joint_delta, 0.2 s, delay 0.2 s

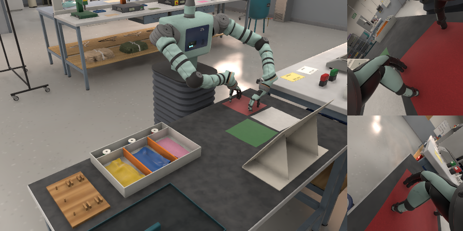R joints 58 8 -86 88 61 -52 22, 274 168 13, 0 -1 -100, 2 100 -1, 60, tips 13 3 105, 18 75 105, 3 75 105. L joints 50 52 -72 86 117 -52 -52, 428 165 13, 0 1 -100, 2 100 1, 60, tips 13 -3 105, 18 -75 105, 3 -75 106. Torso joints 316. Base. Camera 1300 -1217 856, -66 56 -50, 65 76 0

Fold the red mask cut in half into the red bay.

R497498498492499506494501t500500500i500500500m500499500 L495494501489501500490501t500499500i500500500m500500500
